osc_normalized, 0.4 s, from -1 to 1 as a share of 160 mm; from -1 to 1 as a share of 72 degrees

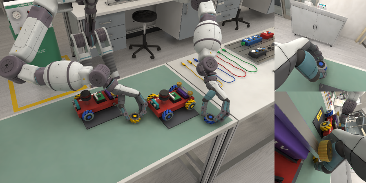R 732 -108 27, 61 -8 -79, 14 99 0, 45, tips 21 24 153, 34 91 155, 8 89 153. L 925 202 30, 30 -65 -70, -91 -42 0, 42, tips 23 -26 153, 34 -84 154, 8 -93 155. Base. Camera 1369 -455 780, -67 38 -64, 50 86 -1

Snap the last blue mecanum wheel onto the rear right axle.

[-0.020, -0.022, 0.165, 0.013, 0.086, 0.006, 0.49, 0.000, 0.000, 0.000, 0.000, 0.000, 0.000, 0.000, 0.000, 0.000, 0.002, 0.000, 0.226, 0.000, 0.000, 0.000, 0.54, 0.000, 0.000, 0.000, 0.000, 0.000, 0.000, 0.000, 0.000, 0.000, 0.000, 0.000, 0.000]
